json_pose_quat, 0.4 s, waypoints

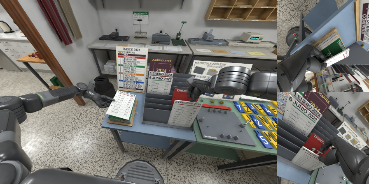R 433 -220 230, -1 0 -100, 100 -1 -1, 14, tips 15 32 124, 23 62 125, 7 61 125, -10 40 66, -21 39 60. L 458 242 89, -1 -100 1, 1 1 100, 0, tips 15 -36 124, 24 -50 125, 7 -51 125, -10 -42 56, -22 -42 51. Base. Head 8 45. Camera 73 12 600, 70 10 -71, 14 -99 0
{"right": {"position": [0.433, -0.220, 0.230], "rotation": [0.002, -0.711, -0.703, 0.002], "gripper": 0.014, "thumb": [0.015, 0.032, 0.124], "index": [0.023, 0.062, 0.125], "middle": [0.007, 0.061, 0.125], "ring": [-0.010, 0.040, 0.066], "little": [-0.021, 0.039, 0.060]}, "left": {"position": [0.458, 0.242, 0.089], "rotation": [0.712, 0.702, -0.001, -0.004], "gripper": 0.000, "thumb": [0.015, -0.036, 0.124], "index": [0.024, -0.050, 0.125], "middle": [0.007, -0.051, 0.125], "ring": [-0.010, -0.042, 0.056], "little": [-0.022, -0.042, 0.051]}, "base": [0.000, 0.000, 0.000], "head": [0.141, 0.786]}

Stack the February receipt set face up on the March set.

{"right": {"position": [0.432, -0.220, 0.225], "rotation": [0.001, -0.711, -0.703, 0.000], "middle": [0.007, 0.062, 0.125]}, "left": {"position": [0.458, 0.242, 0.086], "rotation": [0.715, 0.699, 0.005, -0.001], "thumb": [0.017, -0.052, 0.118], "index": [0.021, -0.041, 0.122], "middle": [0.006, -0.044, 0.122], "ring": [-0.011, -0.042, 0.056], "little": [-0.021, -0.041, 0.051]}}
